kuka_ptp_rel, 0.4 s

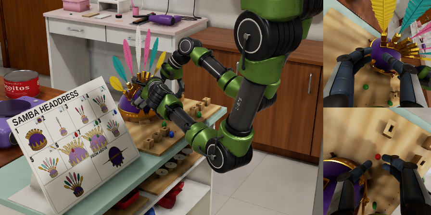R joints 22 14 101 21 -79 133, 588 -403 66, 8 -18 -98, -92 -40 0, 21, tips 0 -20 146, 12 19 147, -12 18 147. L joints -32 11 93 60 -30 86, 625 -173 135, 72 -43 -54, -3 -80 60, 21, tips 0 20 145, 12 -18 147, -12 -19 147. Torso joints 544. Base. Camera -159 1366 816, 38 -84 -39, -91 -41 0

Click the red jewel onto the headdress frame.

R: GRIP(21.2)
L: PTP_REL {A1 -2.43, A2 1.01, A3 5.82, A4 -19.00, A5 -16.65, A6 21.65}
L: GRIP(21.2)
